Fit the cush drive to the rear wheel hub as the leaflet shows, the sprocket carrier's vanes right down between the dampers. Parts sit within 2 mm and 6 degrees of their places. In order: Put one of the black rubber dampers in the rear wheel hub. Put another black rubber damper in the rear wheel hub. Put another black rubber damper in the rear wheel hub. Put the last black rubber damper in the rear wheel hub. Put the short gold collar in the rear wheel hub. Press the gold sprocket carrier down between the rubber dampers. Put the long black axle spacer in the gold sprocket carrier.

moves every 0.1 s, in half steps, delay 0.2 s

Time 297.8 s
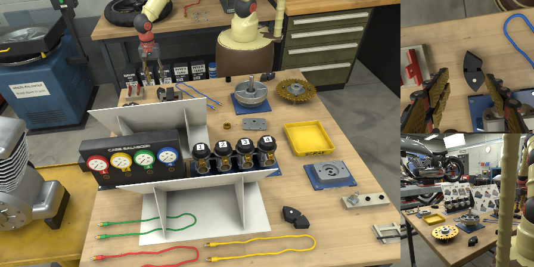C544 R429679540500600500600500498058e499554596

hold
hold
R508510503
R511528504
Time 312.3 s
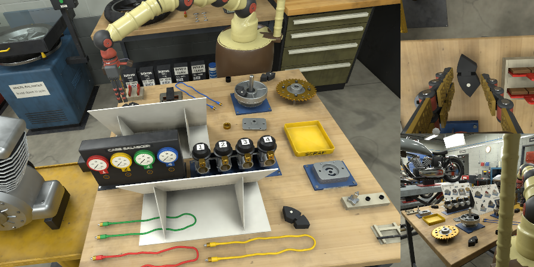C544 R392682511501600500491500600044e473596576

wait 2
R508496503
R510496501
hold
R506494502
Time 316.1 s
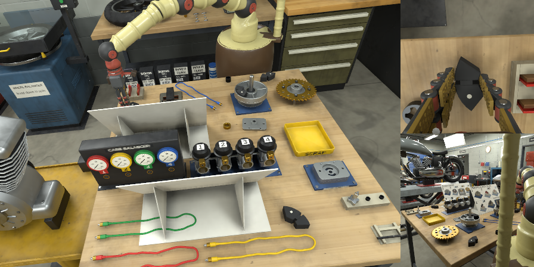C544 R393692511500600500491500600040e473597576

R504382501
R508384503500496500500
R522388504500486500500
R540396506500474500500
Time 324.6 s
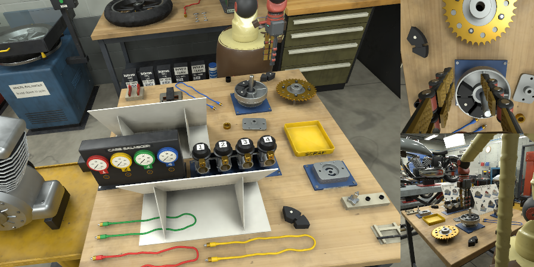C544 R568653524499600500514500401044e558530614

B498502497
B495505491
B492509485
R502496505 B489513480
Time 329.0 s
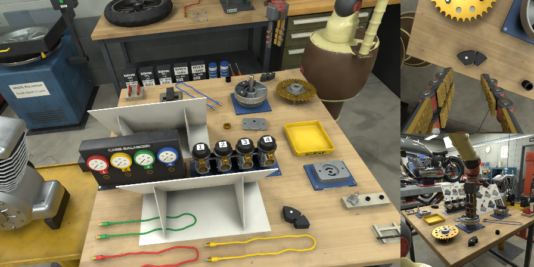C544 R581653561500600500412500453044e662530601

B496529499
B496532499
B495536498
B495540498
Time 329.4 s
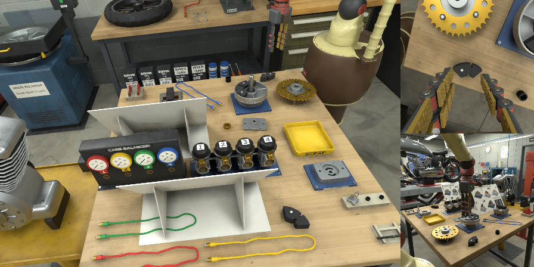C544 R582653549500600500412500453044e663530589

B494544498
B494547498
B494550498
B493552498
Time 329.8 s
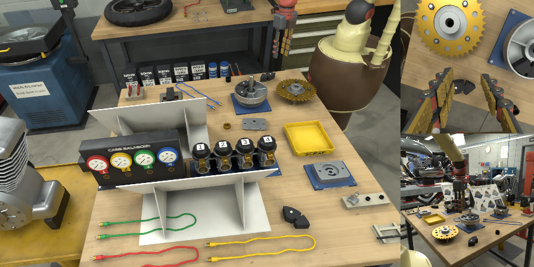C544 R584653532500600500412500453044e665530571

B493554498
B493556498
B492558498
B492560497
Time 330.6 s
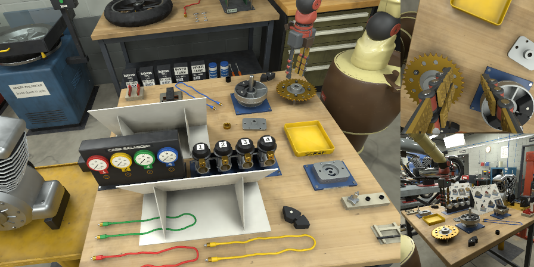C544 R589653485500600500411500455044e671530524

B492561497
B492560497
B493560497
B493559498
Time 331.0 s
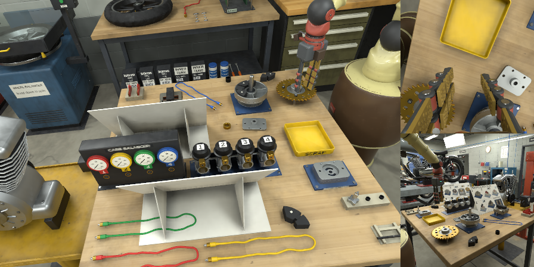C544 R591653460500600500411500455044e673530498

B493556498
B493554498
B493552498
B493550498
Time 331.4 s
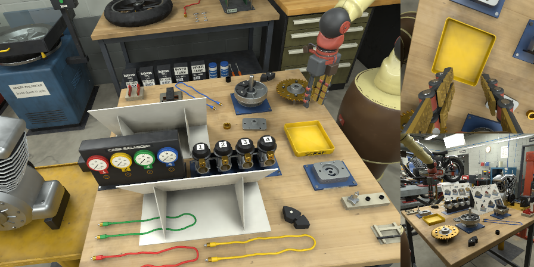C544 R593653437500600500410500456044e675530475

B494547498
B494544498
B495540498
B495536498
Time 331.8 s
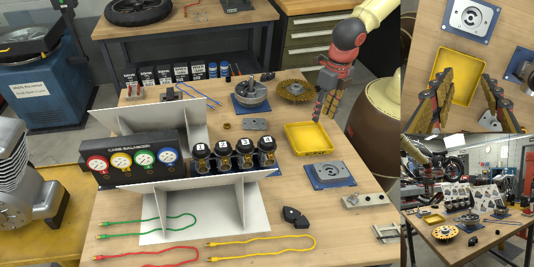C544 R594653417500600500410500456044e677530455

B496533498
B496529499
B497525499
B497520499
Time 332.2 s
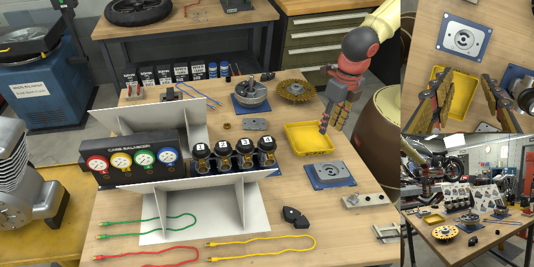C544 R595653404500600500410500457044e678530441

B498516499
B499512500
B499507500
hold
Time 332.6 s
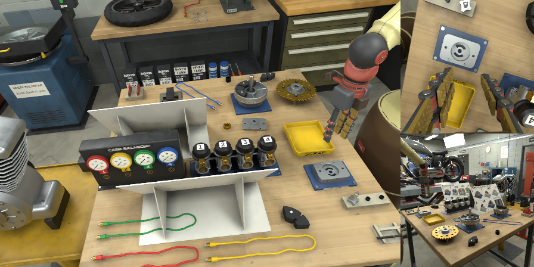C544 R596653397500600500410500457044e679530433

hold
hold
hold
hold
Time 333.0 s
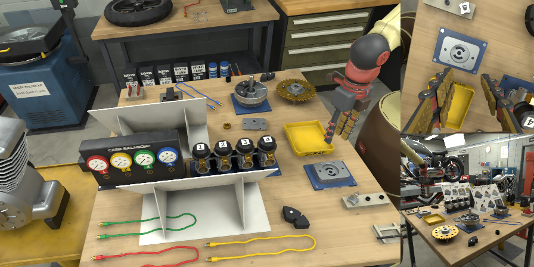C544 R596653396500600500410500457044e679530433

R489498483500498500514
R475500463500496500500
R458502440500494500500
R445504423500492500500
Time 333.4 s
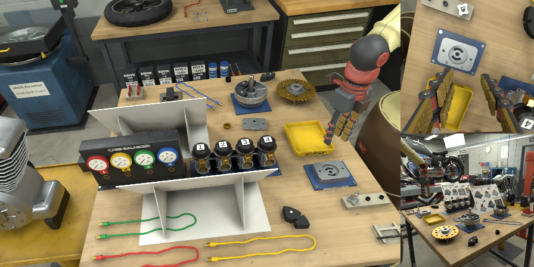C544 R593653392500600500410500456044e676531430

R440504413499490502500
R440504413497490501500
R440504413497490501500
R439510414497490501500
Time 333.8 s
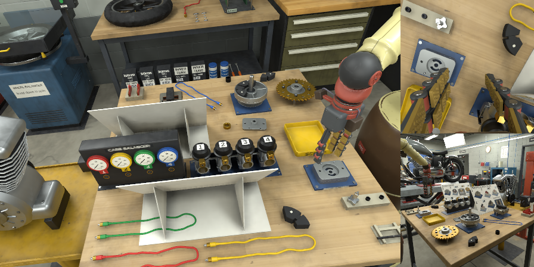C544 R580655375500600501413501450058e662538420

R442528418497490501500
R447546423497492501500
R458568440497494501500
R470582459497494503500
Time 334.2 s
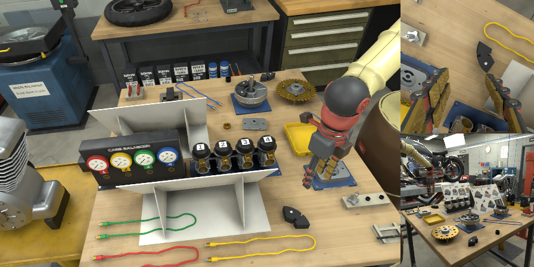C544 R568661357501600501417501444058e648548408

R486582480
R496568494
R502546501
R503528503499500502500
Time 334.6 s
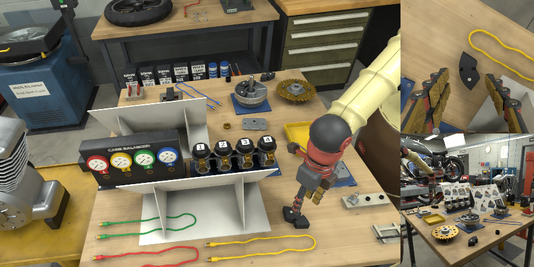C544 R563678350501600500419501442058e641558402

R501510503
hold
hold
hold
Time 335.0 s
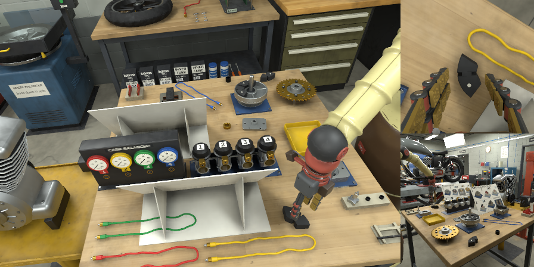C544 R563682350500600500419500442058e639560401

R503516503
R501536504
R501548504
R501542503
R504530501
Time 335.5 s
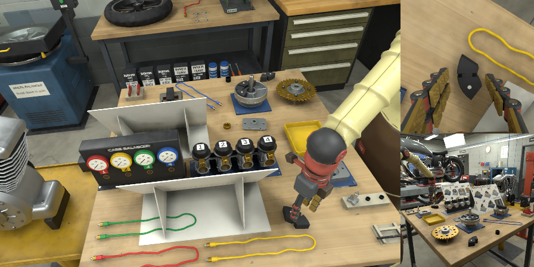C544 R563688351500600500419500442058e637563400

R504516501
R503506503
hold
hold
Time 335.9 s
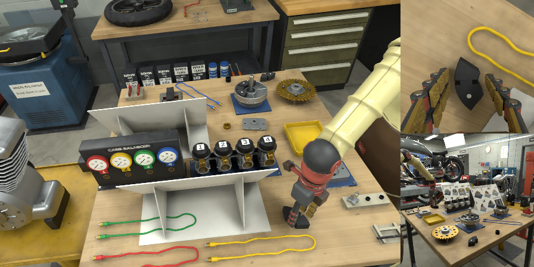C544 R563694351500600500419500442058e636565399

hold
R502496501500500500460
R502496501500500500460
R502496501500500500460
R503496503
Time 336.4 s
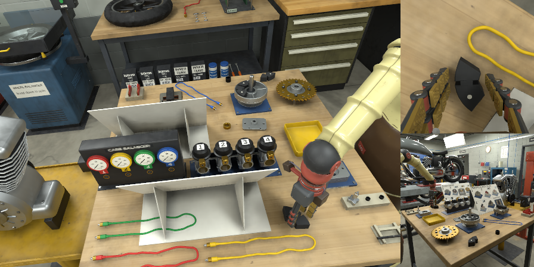C544 R563694351500600500419500442058e636565399

hold
R503496503500500500460
R502496501500500500460
R502496501500500500460
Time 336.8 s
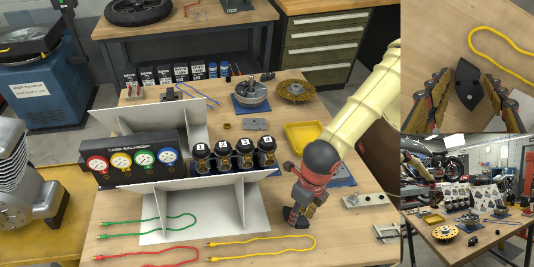C544 R563694351500600500419500442046e636565399

R502496501500500500490
R501496503500500500490
R501496503498500499490
hold
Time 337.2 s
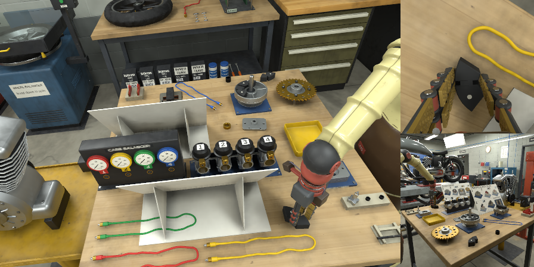C544 R563694351500600501419501442040e636565399

hold
hold
hold
R504496501499500502500
hold
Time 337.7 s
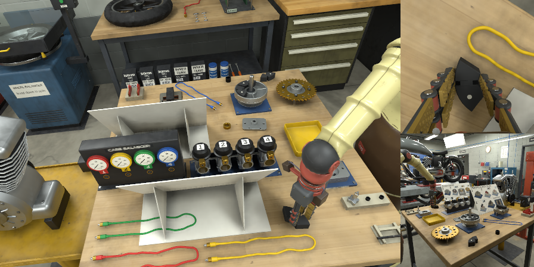C544 R563694351501600500419501442040e636565399

hold
R501496503
R501484503
R501464503
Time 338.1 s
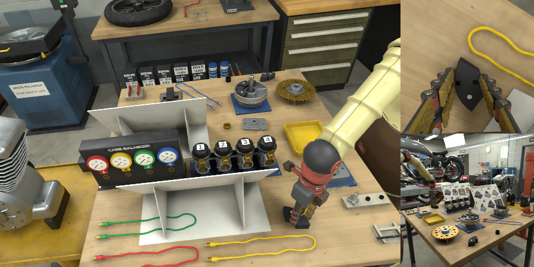C544 R563694351500600500419500442040e636565399

R501432503
R503404503
R504386501
R504384501
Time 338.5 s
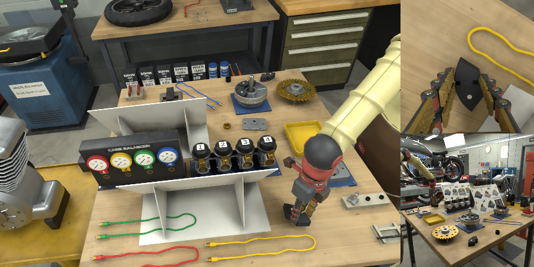C544 R563686351500600499419499442040e640559402

R502384505
R501384509501502498500
R500396530501504498500
R499414561501506498500
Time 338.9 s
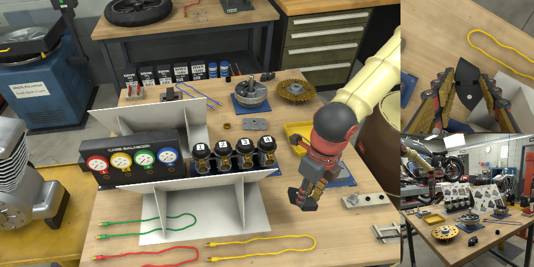C544 R563662351500600500418499442040e646550406

R500442589500508500500
R500468606500510500500
R500488613502510501500
R497496614502510501500
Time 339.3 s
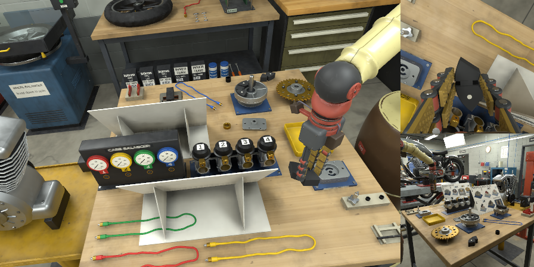C544 R563647365500600499416499446040e651543416

R498496612502510501500
R500496613503512499500
R501494615502512501500
R499496614502510501500
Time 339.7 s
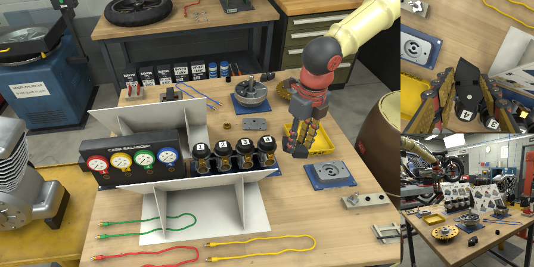C544 R562646388500600499412499453040e655539426

R499496614502510501500
R499496614502510501500
R499496614502510501500
R499496614502510501500
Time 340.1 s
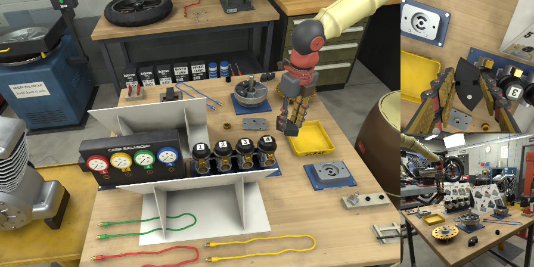C544 R562646412500600499408499460040e658536435

R499496614502512501500
R499498614500512500500
R499498614501510498500
R497496614503510499500
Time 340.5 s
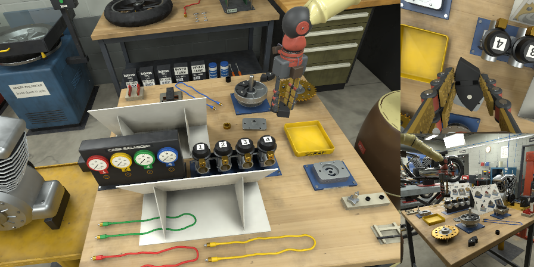C544 R561646436499600499405499468040e659536443

R498496612502510501500
R500496613502510501500
R501496615502510501500
R499496614502512501500
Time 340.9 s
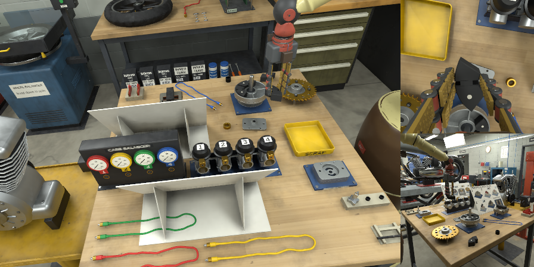C544 R560647460500600499403499474040e657536451

R497496614502512501500
R498498612502510501500
R498498612502510501500
R501498611502510501500
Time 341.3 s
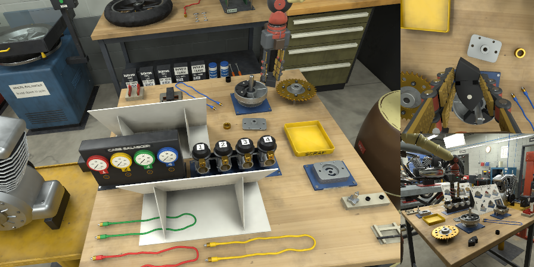C544 R560646484500600499402499482040e654539459

R500502600502510501500
R501512581502508501500
R501518556
R501518528502502501500
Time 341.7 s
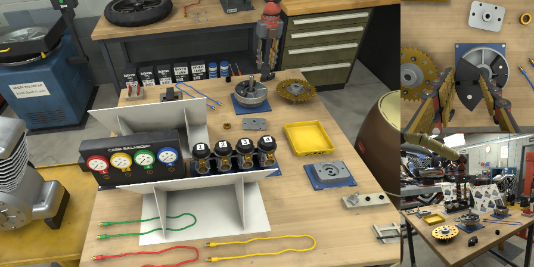C544 R560647506500600498401500490040e650542468

R502514505
hold
hold
hold
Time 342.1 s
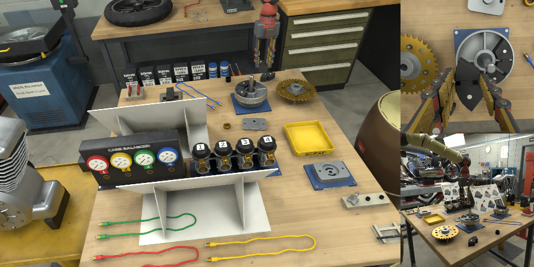C544 R559652512500600499400499491040e649544470

hold
hold
hold
R502496494
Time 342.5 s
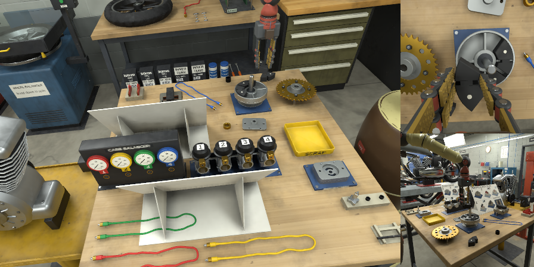C544 R559652512499600499400499491040e649544470

hold
hold
hold
R506512496
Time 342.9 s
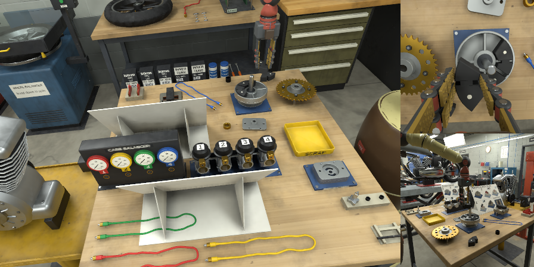C544 R559652511500600499400499491040e649544470

R511530493
R513554492
R508564494502502501500
R506566496
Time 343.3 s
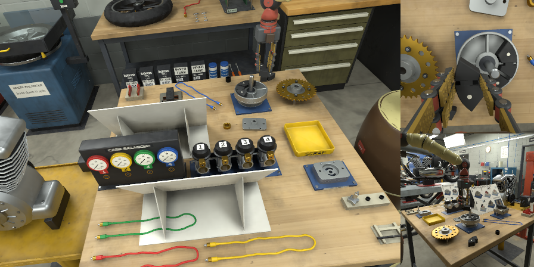C544 R561658510500600499400499491040e648545471

R501552498
R501534498
R503518499
R503504499
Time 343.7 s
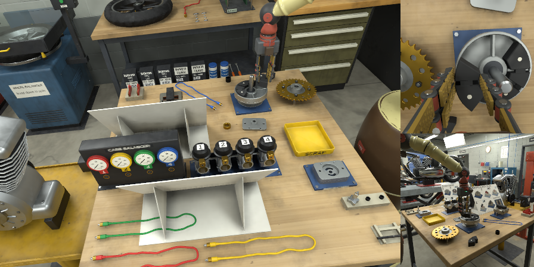C544 R561671510500600499400500492040e645549472

hold
hold
hold
R501498498
R499502497
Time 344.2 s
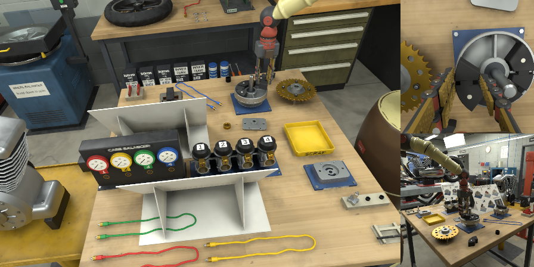C544 R561672510500600500400500492040e644549472

R499506497
R499508496
R501508496
R501508498
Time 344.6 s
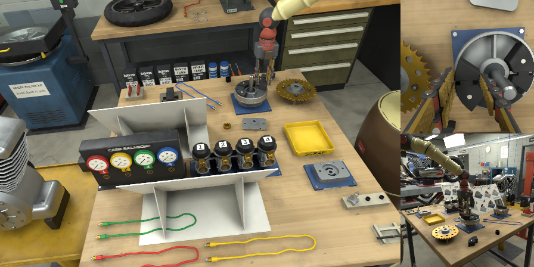C544 R560674510500600500400500492040e643550472

R503508499
R503508499
R503506499
R503506497
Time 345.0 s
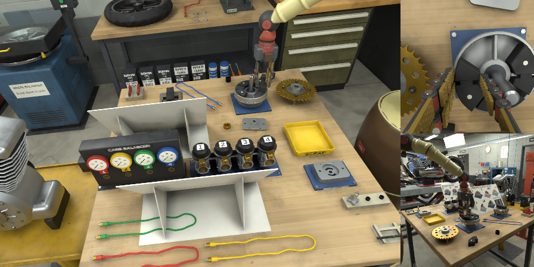C544 R560676510500600500400500492040e642551473

R503506497
R503508497
R503506499
hold
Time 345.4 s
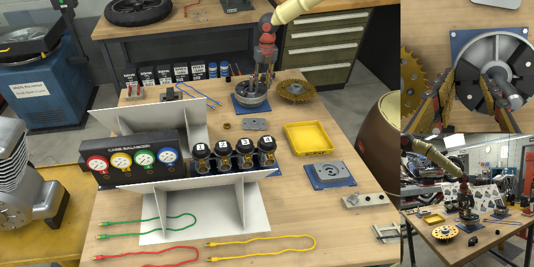C544 R560678510499600500400499492040e642552473

hold
R503494497500500500500
hold
R503496497500500500514
R503496499500500500504
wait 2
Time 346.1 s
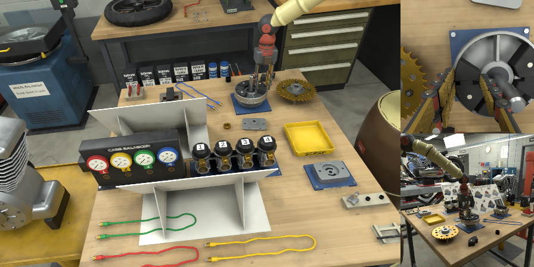C544 R560679510499600499400499492040e642552473

hold
hold
R501486496
R503466497
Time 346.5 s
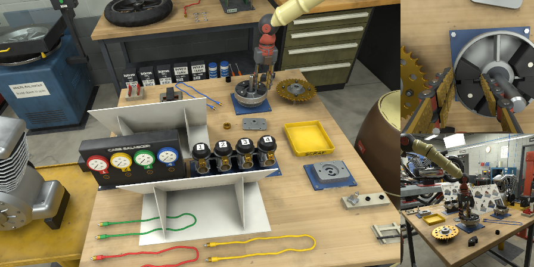C544 R561679510500600499400499492044e641552473

R507436498500502500500
R511410500
R514402514500516500500
R519410536500540500500
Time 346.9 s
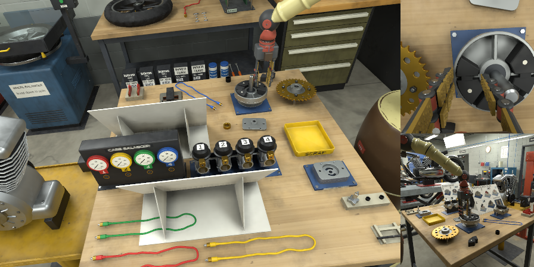C544 R561670510500600499400499493044e646548472

R522434563499562497500
R525462585499572497500
R528488595499576497500
R529496597500576500500
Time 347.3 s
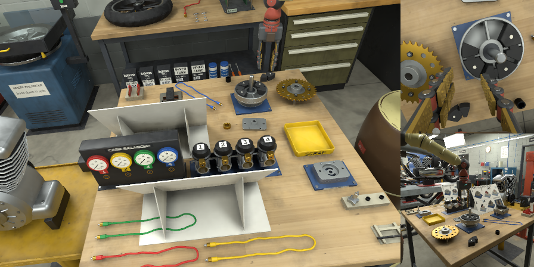C544 R565654519499600500403500525044e651544475

R531502596500576500500
R532506594501576498500
R530522589501574498500
R524542581503574499500
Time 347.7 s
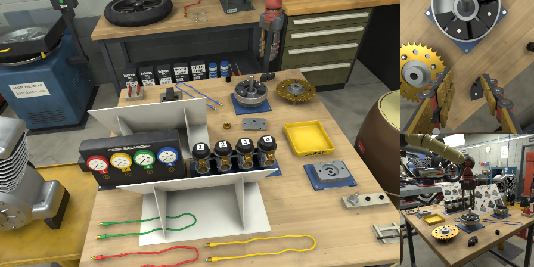C544 R571654540500600499431501573044e651548485

R519566564503562499500
R514582543503540499500
R511584523502518501500
R506576506502506501500
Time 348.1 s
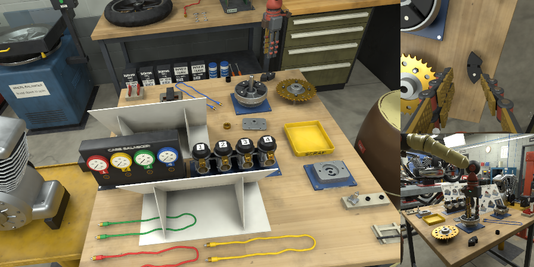C544 R575665556501600499473501596044e648556494

R504556499
R503536497
R501518496
hold
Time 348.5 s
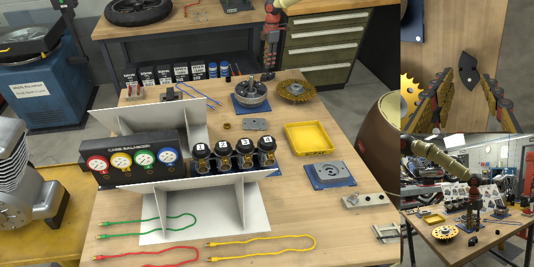C544 R576680559501600499478501598044e645561498

hold
hold
hold
R503516497502500501514
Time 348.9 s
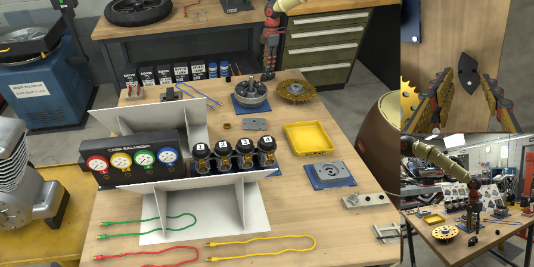C544 R576682559501600500478501598044e645561498

R501536496
R501548496
R501544498
R503534497
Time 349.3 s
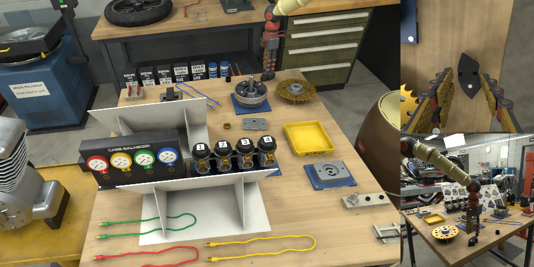C544 R576688558501600500478500598048e643564499

R503520497
hold
hold
R501496498
